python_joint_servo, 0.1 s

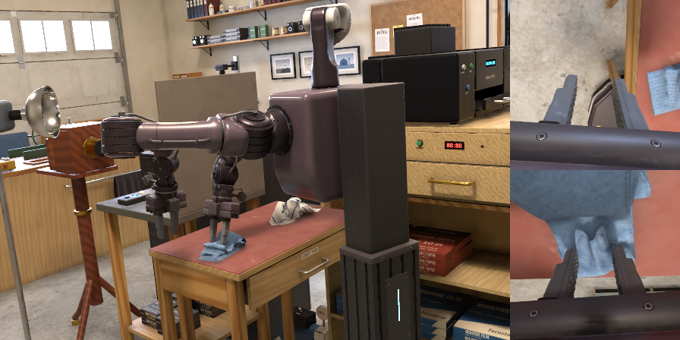R joints 90 -5 -109 77 -55 13 65, 420 169 846, -11 29 -95, -94 -35 0, 34. L joints 115 76 -121 121 -76 -5 -37, 413 336 913, 14 3 -99, 16 -99 0, 36. Torso joints 711. Base. Camera -1012 896 1372, 83 -52 -19, -54 -84 -8
right.servo_j([1.578, -0.092, -1.905, 1.338, -0.958, 0.219, 1.132])
right.gripper.move(0.034)
left.servo_j([2.009, 1.319, -2.118, 2.116, -1.330, -0.092, -0.645])
left.gripper.move(0.036)
torso.move(0.711)
base.move(0.000, 0.000, 0.000)

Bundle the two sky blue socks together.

right.servo_j([1.579, -0.090, -1.904, 1.340, -0.959, 0.219, 1.132])
right.gripper.move(0.035)
